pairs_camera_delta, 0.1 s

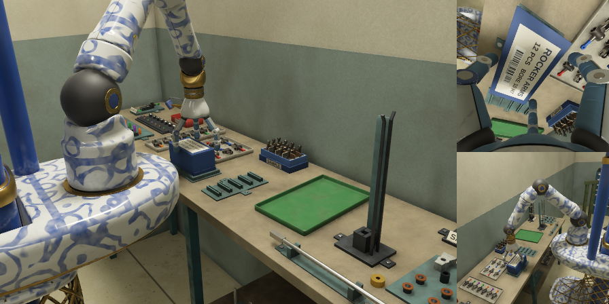R -98 -27 1320, 2 92 38, 83 -23 51, 122, tips 0 -69 147, 60 35 146, -60 34 147. Base. Camera 539, -4 -93 -37

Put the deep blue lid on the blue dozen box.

position x=-1 y=-30 z=-12 thumb thumb_x=+0 thumb_y=+0 thumb_z=+0 index index_x=+0 index_y=+0 index_z=+0 middle middle_x=+0 middle_y=+0 middle_z=+0 | base forward=+0 left=+0 turn_left=+0.0
